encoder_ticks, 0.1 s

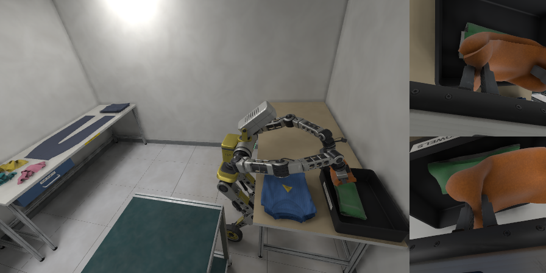R joints 113 21 -109 55 -71 68 24, 655 -145 996, 41 17 -90, -16 98 12, 14. L joints 111 8 -103 56 -80 65 52, 638 4 997, 47 -20 -86, -1 -98 22, 12. Torso joints 298. Base. Camera 327 -1159 1913, -40 75 -54, 91 39 -13
3330,2290,808,2673,1244,2822,2318,14,3306,2133,874,2684,1134,2789,2634,12,298,0,0,2048

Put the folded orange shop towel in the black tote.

3308,2296,813,2622,1237,2806,2261,9,3279,2058,878,2571,1127,2772,2601,8,298,0,0,2048
